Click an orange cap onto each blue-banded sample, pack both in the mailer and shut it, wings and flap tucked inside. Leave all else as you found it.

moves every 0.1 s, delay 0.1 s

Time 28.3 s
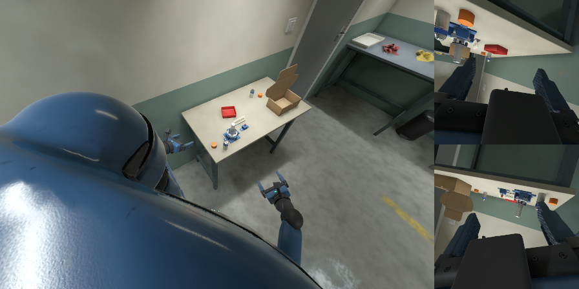C557 R566680317493550586415542468094e546651190 L453680376547554570416503554094e468653267

hold
L494500500499499502500
L486501500498498504488
L473503500496497507500
L460504500495496511477
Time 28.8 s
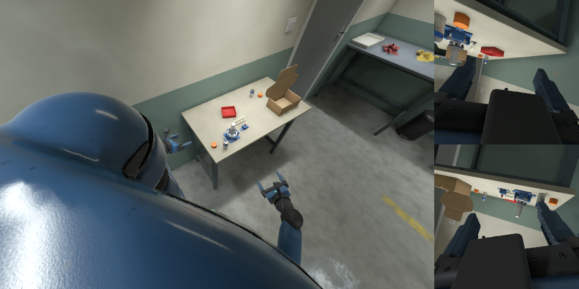C557 R566680317493550586415542468094e546651190 L449681376543558569415501552087e467653268

L448505500494494513500
L440505500494492515491
L435504500495491515500
L434504500496492515500
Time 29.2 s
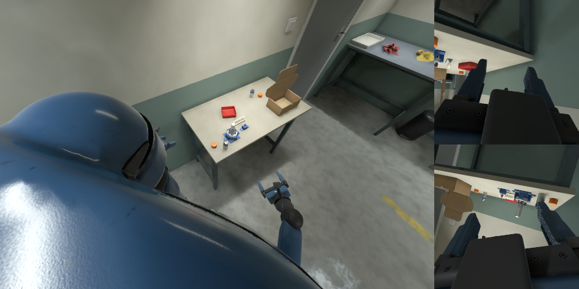C557 R566680317493550586415542468094e547651190 L425683375523570567411487544062e463654274

L440503500496492514500
L448502499497493512500
L460501500498495509500
L473501500499496506500
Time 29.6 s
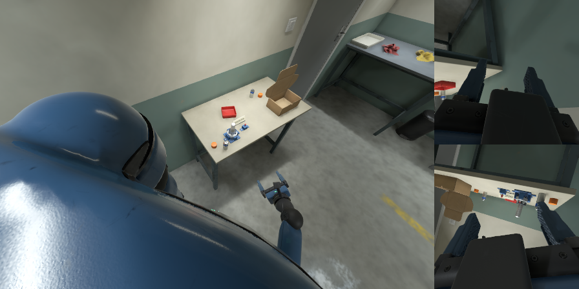C557 R566680317493550586415542468094e547651190 L400684375502576565411472535062e456653281

L486501500
L495500500500499502500
hold
hold
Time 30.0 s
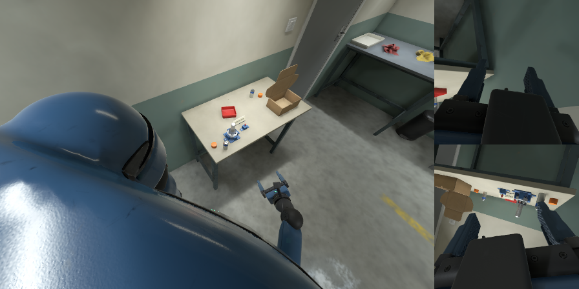C557 R566680317493550586415542468094e547651190 L395684375497577564411469533062e453652283

hold
B501499501
B503498502
B505496503
L501499500 B508493505
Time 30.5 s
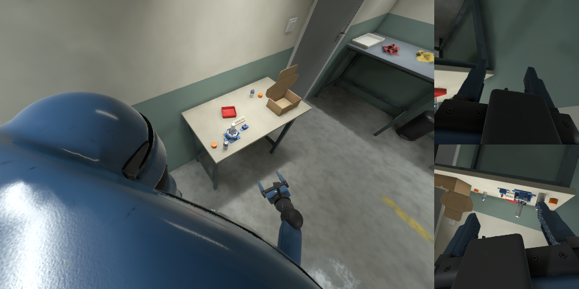C557 R567680317493550586415542468094e547651190 L395684375497576564411469533062e454652283

B511490508
B514488510
B517487511
B520485513
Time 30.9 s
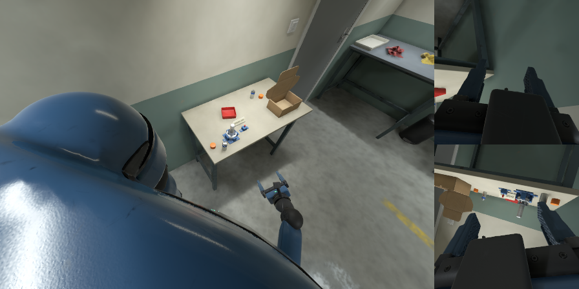C557 R567680317493550586415542468094e547651190 L395684375497576564411469533062e454652283

B522483514
B524480516
B526479518
B529477520
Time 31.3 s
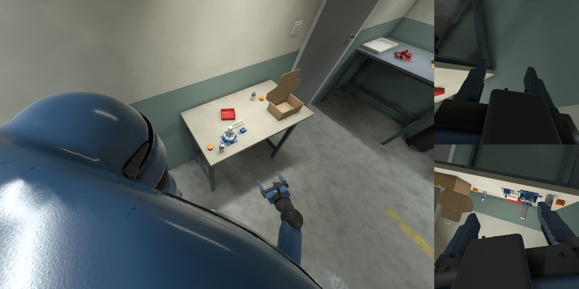C557 R567680317493550586415542468094e547651190 L395684375497577564411469533062e454652283

B531475520
B533474522
B535473523
B536471525
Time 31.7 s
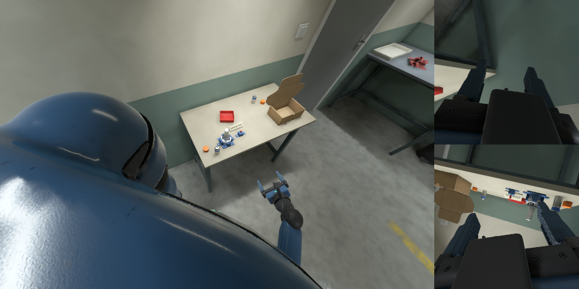C557 R566680317493550586415542468094e547651190 L395684375497576564411469533062e454652283

B538469526
B540468527
B541468527
B542467528
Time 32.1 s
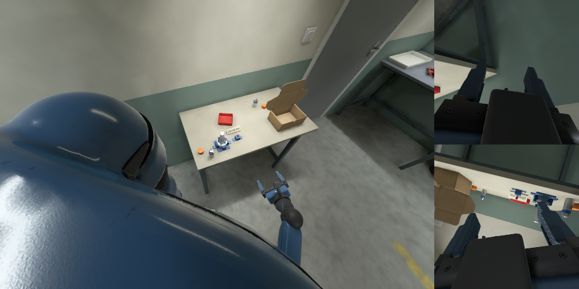C557 R567680317493550586415542468094e547651190 L395684375497576564411469533062e454652283

B544466529
B545465529
B545465530
B546464531
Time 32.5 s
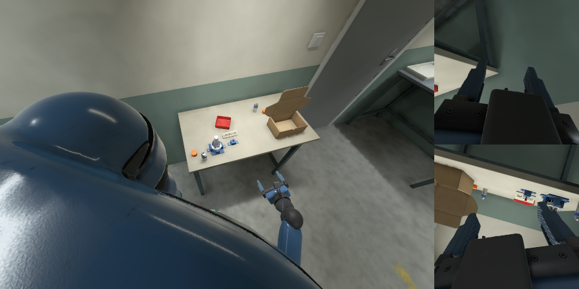C557 R567680317493550586415542468094e547651190 L395684375497576564411469533062e454652283

B546464531
L500500500 B546464530
B546464530
B546463531
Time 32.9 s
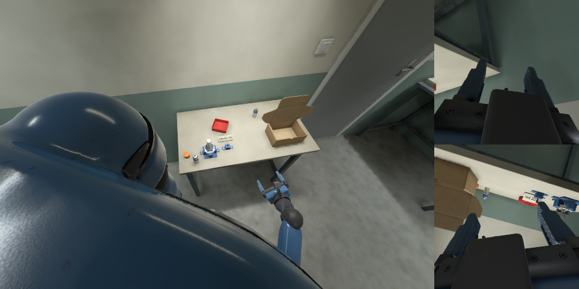C557 R566680317493550586415542468094e546651190 L395684375497576564411468533062e453652283

B546464531
B545465530
B545465530
B544465529
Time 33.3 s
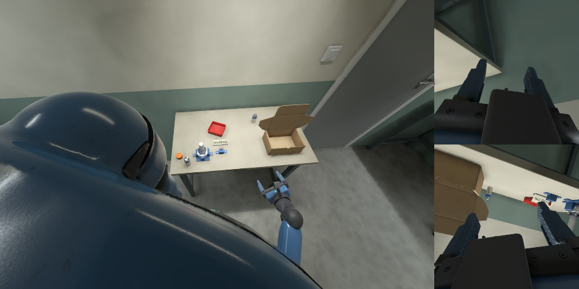C557 R566680317493550586415542468094e546651190 L395684375497576564411468533062e453652283

B543466528
B541468528
B540469527
R499499500 B539469526
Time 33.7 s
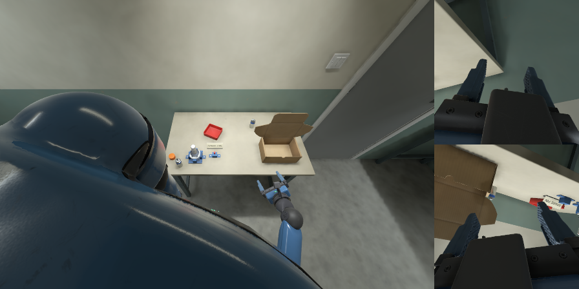C557 R566680317493550586415542468094e546651190 L394684375497576564411468533062e453652283

B537470525
B535472524
B534473522
B532475521
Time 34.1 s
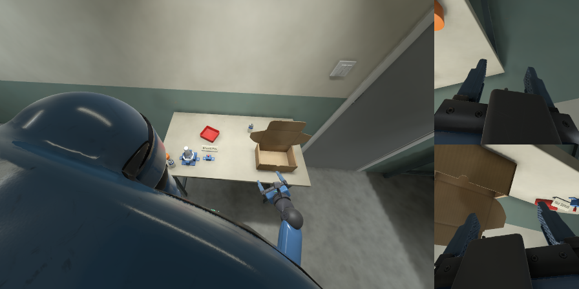C557 R566680317493550586415542468094e546651190 L395684375497576564411468533062e453652283

B529477520
B527478518
B525480517
B522482515
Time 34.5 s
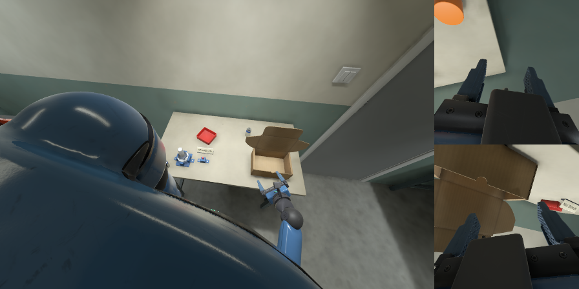C557 R566680317493550586415542468094e546651190 L395684375497577564411468533062e453652283

B520484513
B517486512
B515488510
B512490508
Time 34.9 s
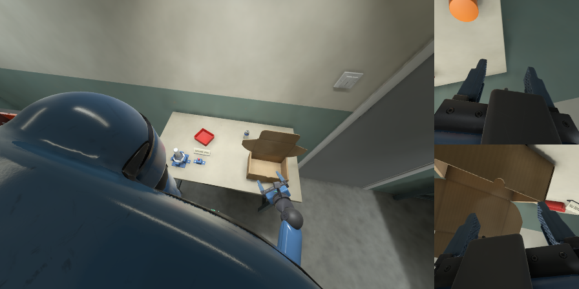C557 R566680317493550586415542468094e546651190 L394684375497576564411468533062e453652283

B509492506
B506495505
B504497503
hold
